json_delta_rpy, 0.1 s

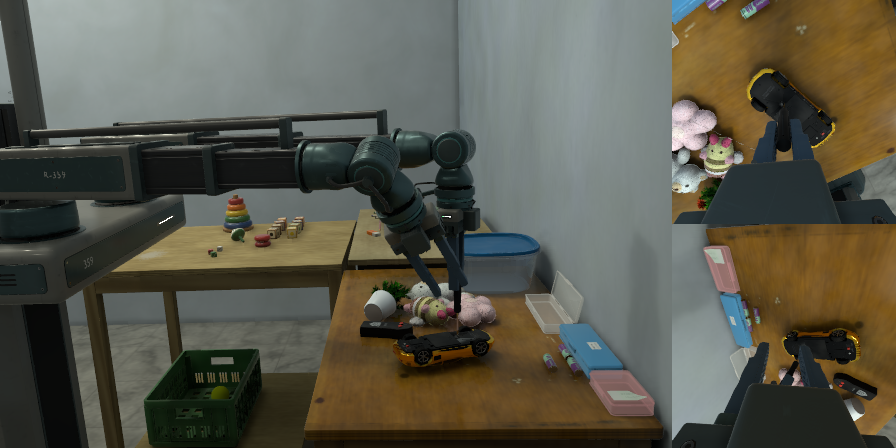R 757 -243 939, 44 33 -83, -90 15 -42, 34. L 784 -113 899, 0 0 -100, -43 -90 0, 14. Camera 673 -1139 1227, -9 97 -20, 99 8 -6

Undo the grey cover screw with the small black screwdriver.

{"left": {"position": {"x": -0.1, "y": 0.6, "z": 0.0}, "rotation": {"roll": -0.1, "pitch": -0.2, "yaw": -11.2}, "grip": 0.00}}
